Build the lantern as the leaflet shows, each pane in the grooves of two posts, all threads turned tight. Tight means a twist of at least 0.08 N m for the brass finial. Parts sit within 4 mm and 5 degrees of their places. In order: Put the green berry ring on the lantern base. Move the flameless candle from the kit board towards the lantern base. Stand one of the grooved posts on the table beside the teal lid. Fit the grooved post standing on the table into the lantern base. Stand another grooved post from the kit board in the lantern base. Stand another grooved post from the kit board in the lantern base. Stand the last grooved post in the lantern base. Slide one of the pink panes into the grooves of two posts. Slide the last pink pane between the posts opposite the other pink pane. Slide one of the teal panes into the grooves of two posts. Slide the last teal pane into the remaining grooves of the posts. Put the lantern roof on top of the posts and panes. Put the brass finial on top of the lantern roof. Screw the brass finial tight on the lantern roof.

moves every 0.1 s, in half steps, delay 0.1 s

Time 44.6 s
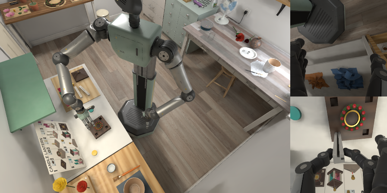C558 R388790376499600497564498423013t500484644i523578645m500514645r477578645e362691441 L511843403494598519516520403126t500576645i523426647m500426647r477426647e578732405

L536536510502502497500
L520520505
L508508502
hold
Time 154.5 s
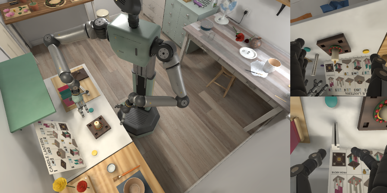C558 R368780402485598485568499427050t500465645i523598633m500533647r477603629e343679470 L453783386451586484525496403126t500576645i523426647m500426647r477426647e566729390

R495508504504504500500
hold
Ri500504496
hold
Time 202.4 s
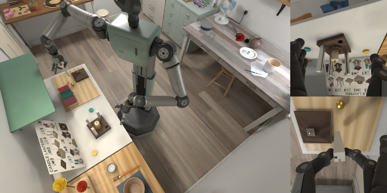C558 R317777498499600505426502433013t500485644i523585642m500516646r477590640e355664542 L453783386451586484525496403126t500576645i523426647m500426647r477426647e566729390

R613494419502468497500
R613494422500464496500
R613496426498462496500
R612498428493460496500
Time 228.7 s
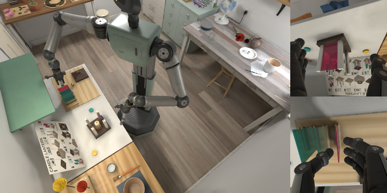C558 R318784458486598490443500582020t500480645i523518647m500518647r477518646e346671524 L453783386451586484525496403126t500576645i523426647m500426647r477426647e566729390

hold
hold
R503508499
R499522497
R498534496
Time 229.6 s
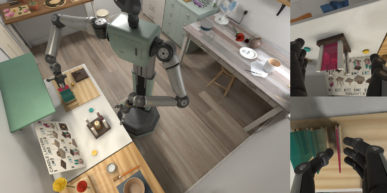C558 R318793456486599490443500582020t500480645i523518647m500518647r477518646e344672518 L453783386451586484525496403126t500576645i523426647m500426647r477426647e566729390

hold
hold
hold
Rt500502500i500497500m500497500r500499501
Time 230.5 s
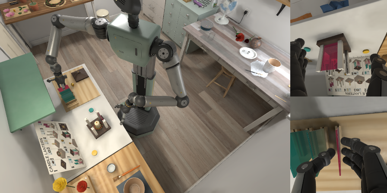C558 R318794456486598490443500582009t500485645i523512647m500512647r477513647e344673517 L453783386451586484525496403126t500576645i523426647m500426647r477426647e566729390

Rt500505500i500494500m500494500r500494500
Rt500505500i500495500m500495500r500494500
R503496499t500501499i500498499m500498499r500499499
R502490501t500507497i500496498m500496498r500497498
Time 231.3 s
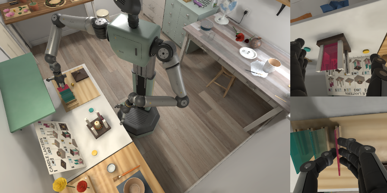C558 R318789457486598490443500582000t500490645i523506647m500506647r477507646e345671522 L453783386451586484525496403126t500576645i523426647m500426647r477426647e566729390

R543460529503508499500t500515493i500492497m500491496
R569464537504516498500
R590468541505522499500
R604466529505526499500
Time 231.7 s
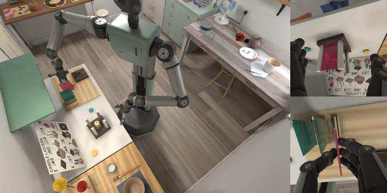C558 R332780464486599494453499588000t500491644i523506647m500506647r477507646e349670531 L453783386451586484525496403126t500576645i523426647m500426647r477426647e566729390

R611460507505530496500
R606454473503536495500
R597450444499538495500
R579450420495538492500
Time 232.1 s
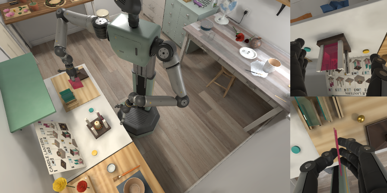C558 R352772461487599498474499596000t500491644i523506647m500506647r477507646e346670525 L453783386451586484525496403126t500576645i523426647m500426647r477426647e565729390

R567452405494540491500e465486392 Le502500501
R556454396491544492500e471478382
R548450386491546492500e480470383
R545458387492544490500
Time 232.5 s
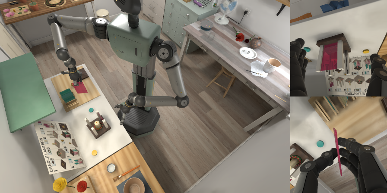C558 R367761437493600495508506599000t500491644i523506647m500506647r477507646e340666501 L453783386451586484525496403126t500576645i523426647m500426647r477426647e565729390

R544458382492544490500
R542462381496544491500e512462374
R540466381502544492500e525442363 Le499498495
R541468380508542495500e543434353
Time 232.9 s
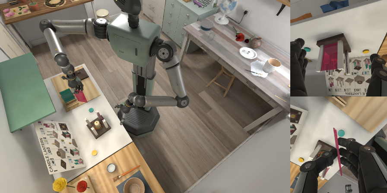C558 R374754414497600493536508593000t500491644i523506647m500506647r477507646e342657474 L453783386451586484525496403126t500576645i523426647m500426647r477426647e565730389

R543472379512540500500e564444345
R549480378517536503500e582464342
R555486383520534505500e605468346
R559494391519530507500i500491496m500490495e625474353
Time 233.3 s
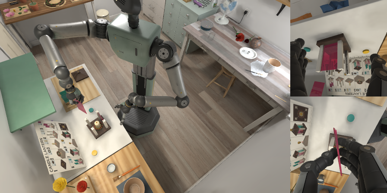C558 R383749387496600505561499579000t500491644i523506647m500506647r477507646e359647440 L453783386451586484525496403126t500576645i523426647m500426647r477426647e566729389

R558504404516526508500e628496374
R553516429513518506500
R542524458507512504500e577526439
R524522480502508501500e547518465
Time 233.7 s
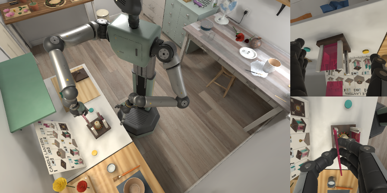C558 R394751368494598518574493566000t500491644i523506647m500506647r477507646e382649420 L454783386451586484525496403126t500576645i523426647m500426647r477426647e566729389

R509514494500504500500e523506486
R501508503e511504493
hold
hold
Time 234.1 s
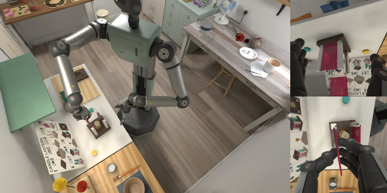C558 R397754366494598519576493564000t500491644i523506647m500506647r477507646e384650418 L454783386451586484525496403126t500576645i523426647m500426647r477426647e566729389

hold
hold
hold
R498498503
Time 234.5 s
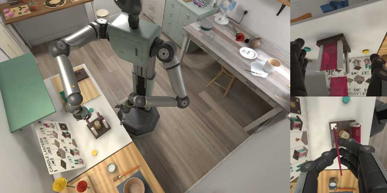C558 R397754366494598519576493564000t500491644i523506647m500506647r477507646e384650418 L454783386451586484525496403126t500576645i523426647m500426647r477426647e566729389

R497498505
R497498505
hold
hold
R499500502500502500500
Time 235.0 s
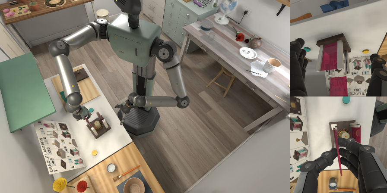C558 R396754367494598519576493564000t500491644i523506647m500506647r477507646e384650418 L454783386451586484525496403126t500576645i523426647m500426647r477426647e566729389

R500500500501506498500
R500500500502506497500
R500502500
R499504502
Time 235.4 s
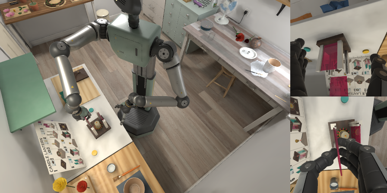C558 R396754366496598520578491562000t500491644i523506647m500506647r477507646e384651418 L454783386451586484525496403126t500576645i523426647m500426647r477426647e566729389

R501504503
R501506503
R500510504t500514493r500494498
R500510504
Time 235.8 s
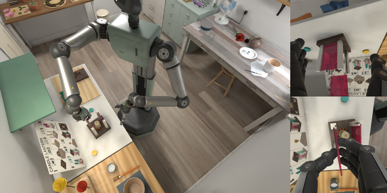C558 R396756366496598520578491562000t500491644i523505647m500506647r477507646e384652417 L454783386451586484525496403126t500576645i523426647m500426647r477426647e566729389

R501510503
R501510503
R498508503
R498504503
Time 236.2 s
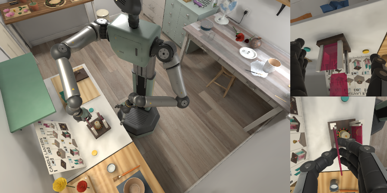C558 R396758366496598520578491562000t500491644i523505647m500506647r477507647e385654417 L454783386451586484525496403126t500576645i523426647m500426647r477426647e566729389

hold
hold
R501498503
R501500503
R501516503
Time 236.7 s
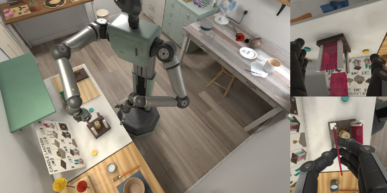C558 R396759366496598520578491562000t500491644i523505647m500506647r477507647e385654417 L454783386451586484525496403126t500576645i523426647m500426647r477426647e566729389

R501534503
R501560505
R501576503
R501584503
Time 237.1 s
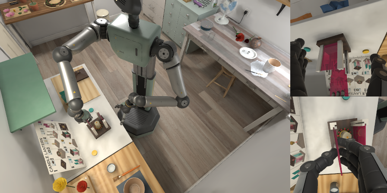C558 R396769366496598520578491562000t500491644i523505647m500506647r477507647e386662415 L454783386451586484525496403126t500576645i523426647m500426647r477426647e566729389

R501584503
R502570504e519566493
R500556504e515554498
R500534504
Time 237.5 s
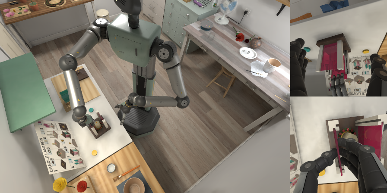C558 R396786366496598520578491562000t500491644i523505647m500506647r477507647e390675414 L454783386451586484525496403126t500576645i523426647m500426647r477426647e566729389

R501516503
R501506503500502500500
hold
hold
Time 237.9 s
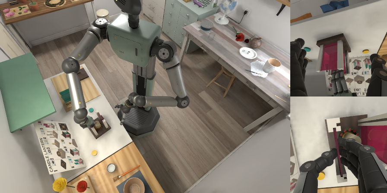C558 R396789366496598520578491561000t500491644i523505647m500506647r477507647e391677413 L454783386451586484525496403126t500576645i523426647m500426647r477426647e566729389

hold
Rt500507497i500496498m500494498r500496499
Rt500499500i500499500m500499500r500499500
Ri500501500m500501500r500501500
hold
Rt500499500i500501500m500501500r500501500
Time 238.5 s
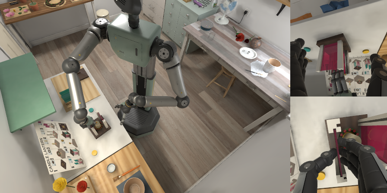C558 R396789366496598520578491561001t500489644i523507647m500507647r477508647e391677413 L454783386451586484525496403126t500576645i523426647m500426647r477426647e566729389

Ri500501500m500501500r500502500
Rt500495500i500506500m500506500r500506500
Rt500490500i500511500m500510500r500509500
hold
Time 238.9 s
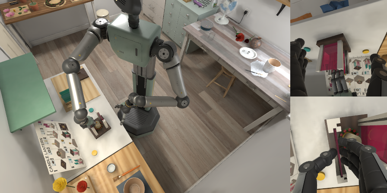C558 R396790366496598520578491561006t500487645i523509647m500510647r477512647e391677413 L454783386451586484525496403126t500576645i523426647m500426647r477426647e566729389

Rt500494501
Rt500498501
hold
R499492502t500501500
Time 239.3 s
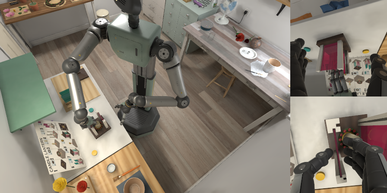C558 R396790366496598520578491561021t500480645i523518647m500518647r477518647e391677413 L454783386451586484525496403126t500576645i523426647m500426647r477426647e566729389

R499484502
R498472503498502499500
R492458509495504501500
R480452525488512504500
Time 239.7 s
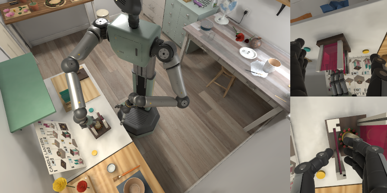C558 R395784366496598518579492560020t500480645i523518647m500518647r477518647e387673415 L454783386451586484525496403126t500576645i523426647m500426647r477426647e566729389

R464450548478522505500e387468569
R450454566468530506500
R443462578461538507500
R444470588459544506500
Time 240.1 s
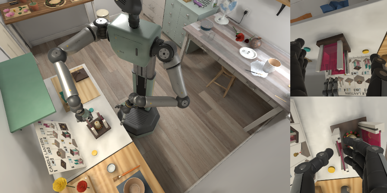C558 R386775378492600498591508541020t500480645i523518647m500518647r477518647e360666436 L454783386451586484525496403126t500576645i523426647m500426647r477426647e566728390

R441476593462550505500
R435482599468558502500
R432490599478564498500e445504628
R427496601486568496500e462506620
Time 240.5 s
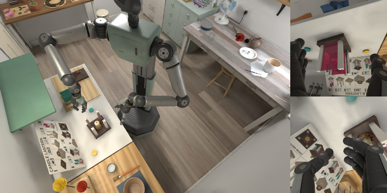C558 R374771396486597479599515504020t500480645i523518647m500518647r477518647e344666466 L453783386451586484525496403126t500576645i523426647m500426647r477426647e566728390

R425502597493570493500e473508610
R420510596498570492500e482510602
R413516592501568491500e493506592
R414522583505562489500
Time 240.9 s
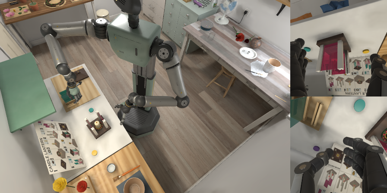C558 R357773417481597483588509453020t500480645i523518647m500518647r477518647e340668490 L453783386451586484525496403126t500576645i523426647m500426647r477426647e566729389

R416526576503554488500
R422532567500544488500
R435534552498534492500
R450530535499524495500
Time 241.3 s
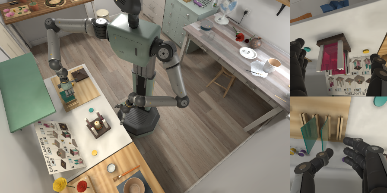C558 R337781434485598490562502422020t500480645i523518647m500518647r477518647e340670504 L453783386451586484525496403126t500576645i523426647m500426647r477426647e566729389

R472520518498514499500
R488512509498506499500
R498504503
hold
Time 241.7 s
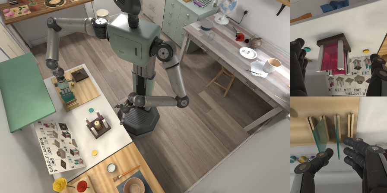C558 R333784437486599490557500418020t500480645i523518647m500518647r477518647e341671506 L453783386451586484525496403126t500576645i523426647m500426647r477426647e566729389

R503498502499500502500
hold
hold
hold
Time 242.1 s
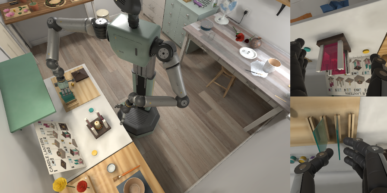C558 R333784437486598490557500418020t500480645i523518647m500518647r477518647e341671506 L453783386451586484525496403126t500576645i523426647m500426647r477426647e566729389

R503496499
R505496499
R507496497
R505498499
hold
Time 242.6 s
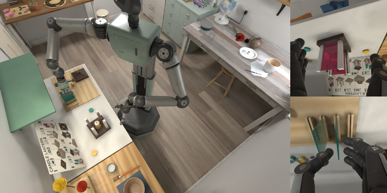C558 R333784437486598490557500418020t500480645i523518647m500518647r477518647e341671506 L453783386451586484525496403126t500576645i523426647m500426647r477426647e566729389

hold
R500510500
R496522500
R495534501
R493538500e498508473
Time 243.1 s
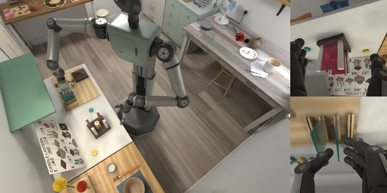C558 R332787437486598490557500418020t500480645i523518647m500518647r477518647e341672503 L453783386451586484525496403126t500576645i523426647m500426647r477426647e566729389

R497532501e498504473
R499518497e499504483
R502508501
R503500502
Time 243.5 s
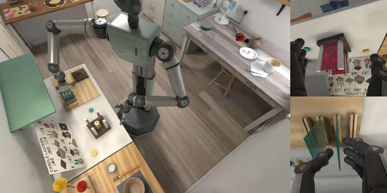C558 R331794436486598490557500418020t500480645i523518647m500518647r477518647e340673500 L453783386451586484525496403126t500576645i523426647m500426647r477426647e566729389

hold
hold
Rt500503500i500497500m500497500r500497500
Rt500506500i500494500m500494500r500494500
